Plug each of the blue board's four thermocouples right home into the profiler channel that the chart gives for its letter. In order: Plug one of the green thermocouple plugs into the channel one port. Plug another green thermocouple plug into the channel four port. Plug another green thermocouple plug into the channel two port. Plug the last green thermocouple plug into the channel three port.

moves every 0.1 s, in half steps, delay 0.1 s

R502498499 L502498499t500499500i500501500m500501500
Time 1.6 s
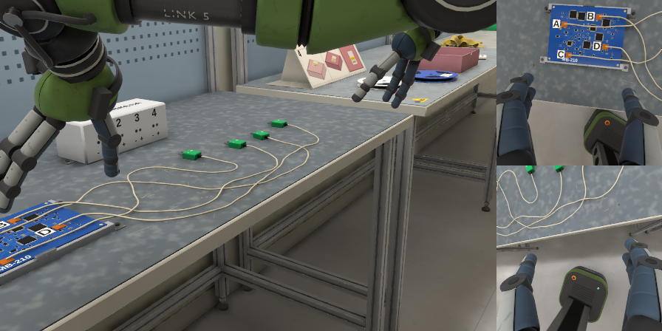C519 R554551478453587513562522575126t500425646i512574647m488574647e642499415 L439552383464592515559510580126t500575645i512426647m488426647e535498353

R507504493 L506494510502502503500t500491500i500509500m500509500
R514514484496500498500 L510486527503502508500t500488500i500512500m500512500
R524526470495500496500 L519480552506506513500t500489500i500511500m500511500
R530534462492500495500 L525474576506508517500t500489500i500511500m500511500
R536540453491500494500 L532478598507508519500t500489500i500511500m500511500
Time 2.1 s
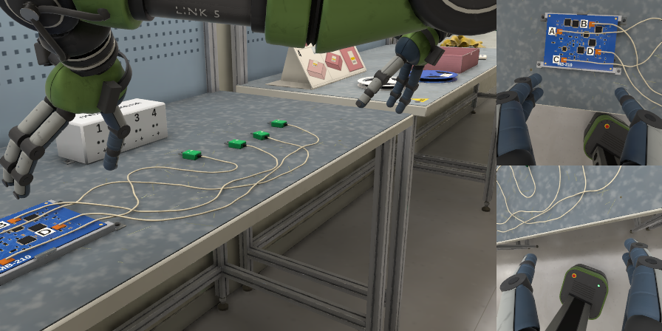C519 R556553476454588512562523575126t500425646i512574647m488574647e643499413 L440550387461591517560511580109t500564646i512438647m488438647e537498353

R540542451491500494500 L536482615510508520500t500489500i500511500m500511500
R540544448490500492500 L538494625509508518500t500489500i500511500m500511500
R540540448491500494500 L538502630507508515500t500489500i500511500m500511500
R535536451491500494500 L539510632506506513500t500489500i500511500m500511500
R531530459492500495500 L541516631506506510500t500489500i500511500m500511500
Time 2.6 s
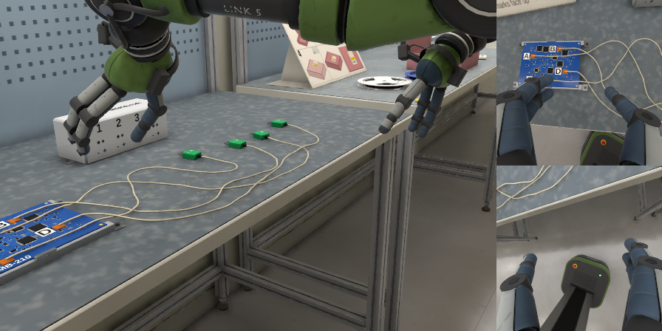C519 R564563464458591505564525573126t500425646i512574647m488574647e648500407 L448548415450583524563516576074t500546646i512455647m488455647e544499355

R520520473493500497500 L541520631508506512500t500489500i500512500m500512500
R514510484496500498500 L543522629508506512500t500488500i500512500m500512500
L543522629508504512500i500508500m500508500
L543522629508504512500t500490498i500508499m500508499
L542524628509506513500t500496500i500504500m500504500
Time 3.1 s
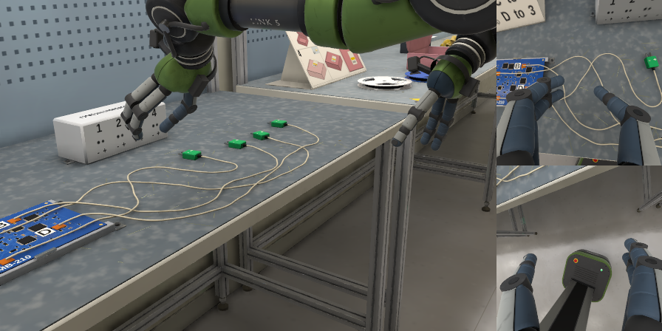C519 R568567460461592502564526572126t500425646i512574647m488574647e650500403 L456552444444577529564518575043t500530646i512470647m488470647e543499359

L542526628509506513500t500490497i500508498m500508498
L540530626509506513500t500481494i500515496m500515496
L540538626509506513500t500501500i500501500m500501500
L538540611506504510500
L532538591505504508500i500493502m500493502
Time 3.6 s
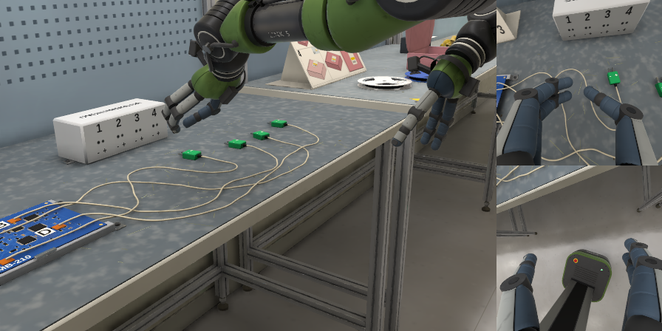C519 R568567460461592502564526572126t500425646i512574647m488574647e651500403 L465559472438570536565520574021t500518643i512481645m488481645e539497370

L525530565502502506500i500496501m500496501
L518524543t500502501
L513514525
L509508513
L504504507
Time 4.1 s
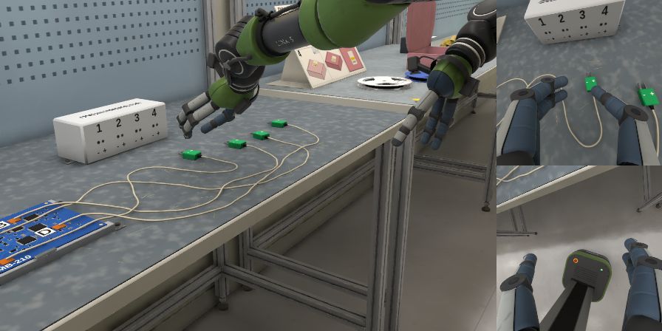C519 R568567460461592502564526572126t500425646i512574647m488574647e651500403 L469565484436567537565522573035t500527646i512475647m488475647e535493380

hold
hold
hold
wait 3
R502498496 L502498496
L502496496
